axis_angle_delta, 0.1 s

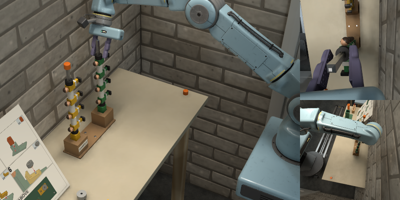R 727 108 292, -6 53 -84, 99 13 1, 30. Camera -48 1194 1150, 37 -69 -62, -88 -47 1

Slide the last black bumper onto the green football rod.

position: 0.1 0.0 -0.1; rotation: -0.95 0.29 -0.14 0.2; gripper: 3.7
